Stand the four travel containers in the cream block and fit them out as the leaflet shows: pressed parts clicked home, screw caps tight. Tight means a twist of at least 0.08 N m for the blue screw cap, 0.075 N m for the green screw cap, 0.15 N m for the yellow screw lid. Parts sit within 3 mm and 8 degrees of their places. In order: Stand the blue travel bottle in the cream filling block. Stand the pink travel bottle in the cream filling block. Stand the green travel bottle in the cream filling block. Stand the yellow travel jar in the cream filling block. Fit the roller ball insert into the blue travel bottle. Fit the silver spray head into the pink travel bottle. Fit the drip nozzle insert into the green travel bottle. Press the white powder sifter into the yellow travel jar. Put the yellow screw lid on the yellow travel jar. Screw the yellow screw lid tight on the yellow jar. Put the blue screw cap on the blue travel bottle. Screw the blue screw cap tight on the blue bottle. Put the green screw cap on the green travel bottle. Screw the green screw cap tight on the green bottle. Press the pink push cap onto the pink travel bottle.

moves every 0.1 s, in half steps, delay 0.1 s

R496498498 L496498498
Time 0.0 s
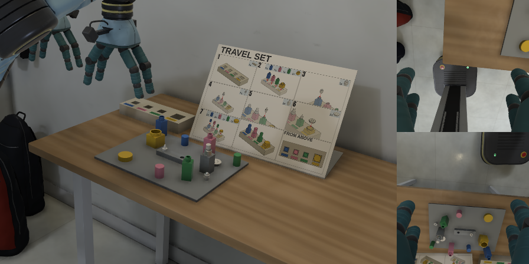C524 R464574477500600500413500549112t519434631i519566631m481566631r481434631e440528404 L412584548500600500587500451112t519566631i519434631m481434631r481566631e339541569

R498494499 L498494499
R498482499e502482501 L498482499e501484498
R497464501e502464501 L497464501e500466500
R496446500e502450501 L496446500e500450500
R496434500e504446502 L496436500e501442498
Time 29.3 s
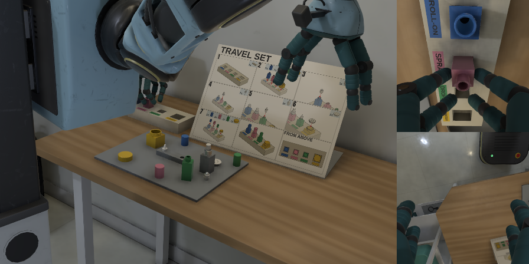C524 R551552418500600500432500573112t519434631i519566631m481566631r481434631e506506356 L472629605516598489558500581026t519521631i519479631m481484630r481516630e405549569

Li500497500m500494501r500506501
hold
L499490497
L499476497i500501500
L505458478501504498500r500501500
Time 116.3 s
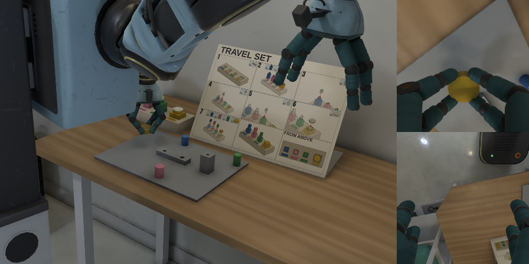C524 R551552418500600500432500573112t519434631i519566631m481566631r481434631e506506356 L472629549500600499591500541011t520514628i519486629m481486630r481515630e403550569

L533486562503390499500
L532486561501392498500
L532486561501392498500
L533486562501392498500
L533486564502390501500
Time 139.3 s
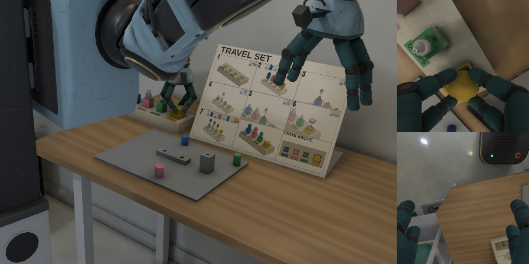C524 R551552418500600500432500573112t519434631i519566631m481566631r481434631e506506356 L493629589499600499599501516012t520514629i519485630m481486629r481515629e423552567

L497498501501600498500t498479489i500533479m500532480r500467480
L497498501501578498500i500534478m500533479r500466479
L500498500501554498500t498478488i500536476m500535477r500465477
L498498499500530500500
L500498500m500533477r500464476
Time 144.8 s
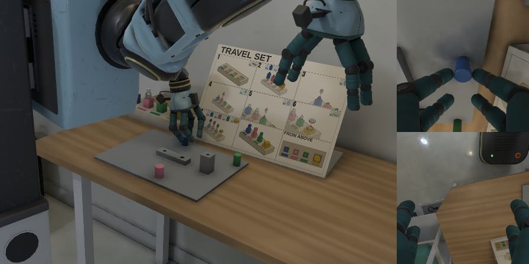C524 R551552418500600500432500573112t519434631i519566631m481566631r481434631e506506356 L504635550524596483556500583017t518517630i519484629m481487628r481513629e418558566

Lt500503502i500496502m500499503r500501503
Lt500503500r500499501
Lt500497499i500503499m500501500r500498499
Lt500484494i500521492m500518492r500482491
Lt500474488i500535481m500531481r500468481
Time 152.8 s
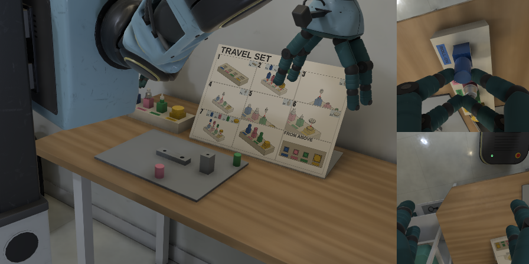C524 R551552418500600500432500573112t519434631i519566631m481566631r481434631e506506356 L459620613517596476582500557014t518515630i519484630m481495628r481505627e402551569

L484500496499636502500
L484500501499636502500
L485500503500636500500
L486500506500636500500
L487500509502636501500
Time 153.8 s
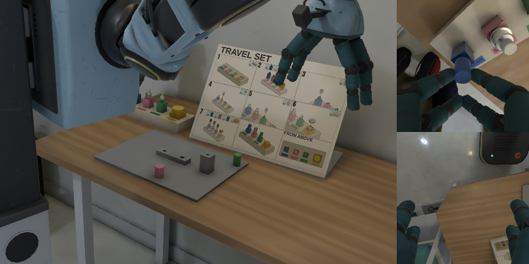C524 R551552418500600500432500573112t519434631i519566631m481566631r481434631e506506356 L453620616471596499503500400014t518515630i519484630m481495628r481505627e411547570

L502500510500608500500
L501500507500580500500t500485494i500526487m500518490r500482490
L501500503500546500500t500495498i500509496m500506497r500494497
Lt500501500i500499500m500499500r500501500
Lt500503500i500497500m500497500r500503500
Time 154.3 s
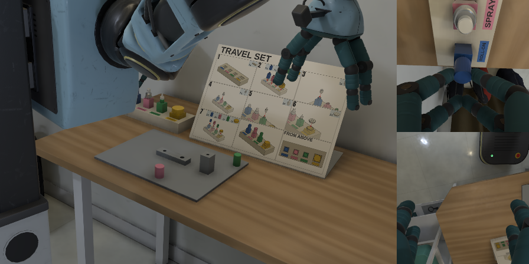C524 R551552418500600500432500573112t519434631i519566631m481566631r481434631e506506356 L454620618476596518441500419016t518515630i519484630m481494628r481505628e404546570

Lt500505500i500496500m500495500r500505500
Lt500507500i500494500m500489501r500511501
Lt500505500i500494500m500489502r500512502
Lt500502501i500498501m500490503r500511503
Lm500494502r500507502
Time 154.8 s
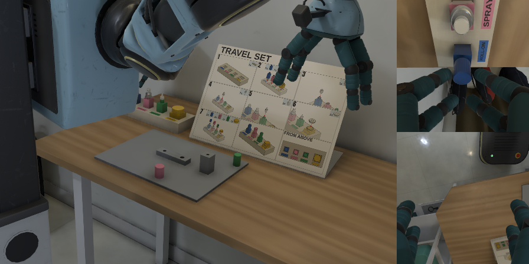C524 R551552418500600500432500573112t519434631i519566631m481566631r481434631e506506356 L454620618477596518440500420030t518523630i519477630m481483629r481516629e404546570

Lm500496501
Li500501500
hold
Lr500501500
hold
L498498499500498500500
L498492499500482500500
L497484496500458500500
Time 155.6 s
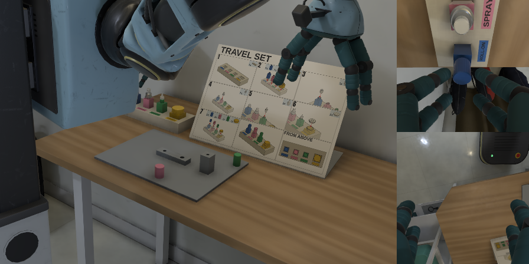C524 R551552418500600500432500573112t519434631i519566631m481566631r481434631e506506356 L454620618476596517441500419028t518522631i519478631m481478631r481522631e404546570

L496480491500422500500
L496480487500394500500
L497486485500374500500
L499492484500368500500
L502498483500366500500
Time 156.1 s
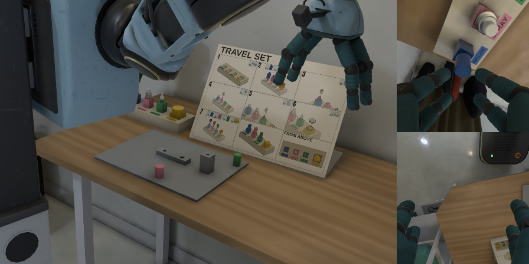C524 R551552418500600500432500573112t519434631i519566631m481566631r481434631e506506356 L453617616471596498505500400028t518522631i519478631m481478631r481522631e412547569

L504498484500366500500
L506500485499366502500
L508498488500366500500
L512500490500366500500
L513500493500366500500
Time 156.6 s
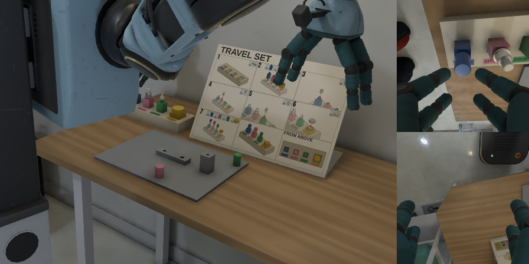C524 R551552418500600500432500573112t519434631i519566631m481566631r481434631e506506356 L455617612486596474587500452028t518522631i519478631m481478631r481522631e413549569

L513498497500366500500
L513498500500366500500e441496501
L512498504500364500500e431494498
L511498505500364500500e429490498
L510498507498364499500
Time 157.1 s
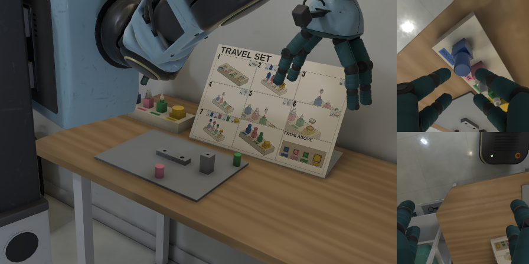C524 R551552418500600500432500573112t519434631i519566631m481566631r481434631e506506356 L459617612511596474592500539028t518522631i519478631m481478631r481522631e404549569

L509498509499366497500
L505498512501366498500
L503498513501366498500
L500498513500364500500
L498500513499364497500
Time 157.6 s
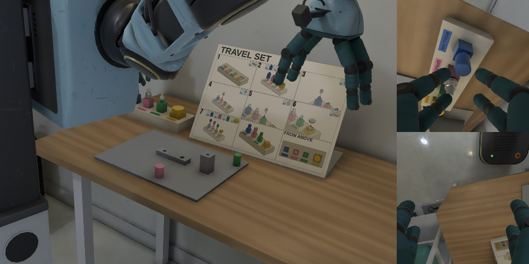C524 R551552418500600500432500573112t519434631i519566631m481566631r481434631e506506356 L461617616529596499505499600028t518522631i519478631m481478631r481522631e388546567

L495502511499364497500
L492504512501366498500
L491508509500366500500
L489512508500368500500e526504506
L489512503501390498500e528504507
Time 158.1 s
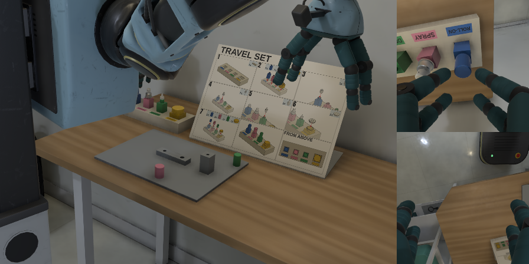C524 R551552418500600500432500573112t519434631i519566631m481566631r481434631e506506356 L459618619519596522424500565028t518522631i519478631m481478631r481522631e387546566

L489510503501418498500t500495500i500505500m500505500r500496500e522504505
L493504501500454500500e516504504
Lt500495500i500505500
L498500499500494500500t500495500i500505500m500505500r500496500
Lt500495500i500505500m500505500r500496500
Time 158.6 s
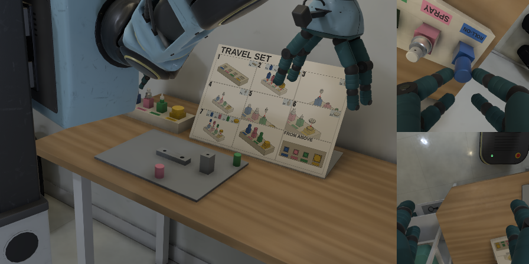C524 R551552418500600500432500573112t519434631i519566631m481566631r481434631e506506356 L457620620504596529401500513019t518517631i519482631m481483631r481518631e391547567

Lt500500499i500500499
L499498497t500498499i500503499m500501500r500499500
Lt500488495i500518493m500514494r500486494
Lt500479491i500531485m500526485r500474486
Lt500473486i500539476m500534477r500466478
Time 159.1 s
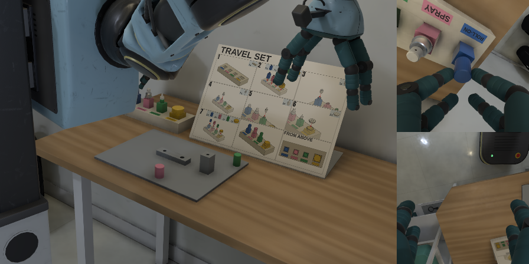C524 R551552418500600500432500573112t519434631i519566631m481566631r481434631e506506356 L457620620504596529401500513017t518516631i519483631m481488630r481514630e391547567

Lt500475487i500536478m500524484r500476485
Lt500477488i500534480m500521486r500479487
Lt500479489i500533481m500520487r500481488
Lt500479490i500532482m500519488r500481489
Lt500480491i500532483m500518489r500482490
Li500531483
L498498499500504500500
L501500498500520500500t500481491r500483490
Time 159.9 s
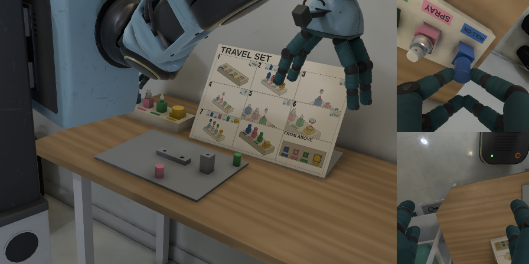C524 R551552418500600500432500573112t519434631i519566631m481566631r481434631e506506356 L457620620504596529401500513014t518514630i519484631m481496627r481506627e391547567

L504500497500542500500i500530484m500517490
L507500495500576500500
L508500493500606500500
L510500489500626500500
L508498488501632498500
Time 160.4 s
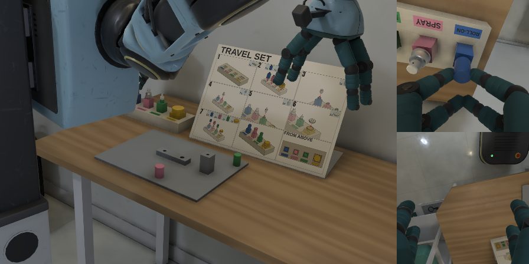C524 R551552418500600500432500573112t519434631i519566631m481566631r481434631e506506356 L459620619514596525413500550014t519514630i519484631m481495627r481506627e388547567

L506498488501634498500
L504498484501636498500
L502500483501636498500
L497498483500636500500e544504511
L495498484500636500500e554508509
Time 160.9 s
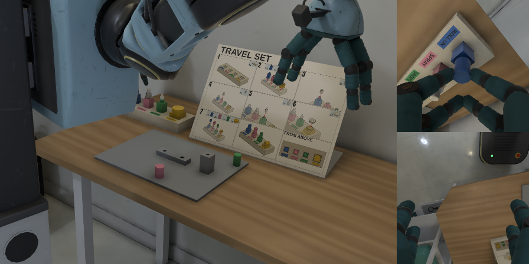C524 R551552418500600500432500573112t519434631i519566631m481566631r481434631e506506356 L461620616529596501495500600014t519514630i519484631m481495627r481506627e389548567

L492498485501636498500e563508512
L491498487501636498500
L488500487501636498500
L487498491500636500500
L485498494502636501500
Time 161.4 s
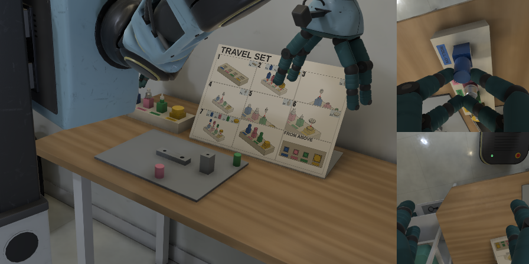C524 R551552418500600500432500573112t519434631i519566631m481566631r481434631e506506356 L459620612514595474588500548014t519514630i519484631m481495627r481506627e405550569

L483498498502636501500
L484498501502636501500t500482492r500484491
L485498503502636501500
L486500506502636501500
L488498510500636500500
